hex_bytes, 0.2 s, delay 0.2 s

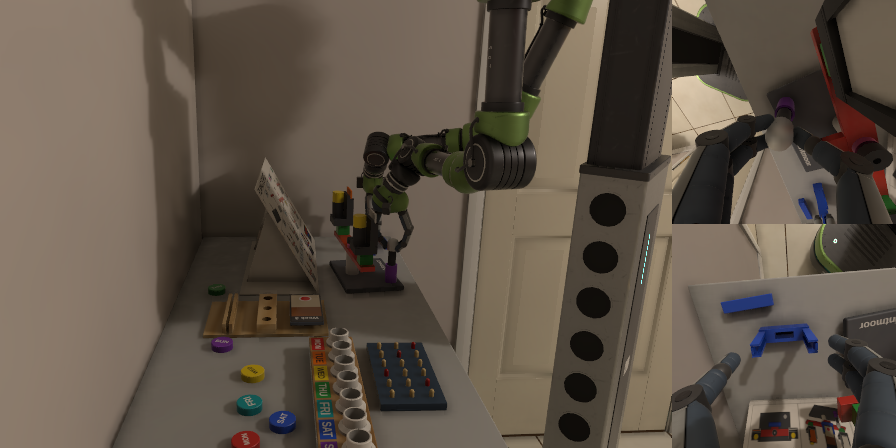R 114 484 1691, 0 100 0, 10 0 -100, 97, tips 0 -58 146, 12 56 147, -12 56 147. L 148 464 1413, 7 100 2, -95 7 30, 16, tips 0 15 142, 12 -19 145, -12 -17 146. Base. Camera 578, 1 28 96, 100 -2 0

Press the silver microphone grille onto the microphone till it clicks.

80A8018CD7FF80180D3AF800800800800800800800800800800800800800800800FF0800800800800800800800800800800800800
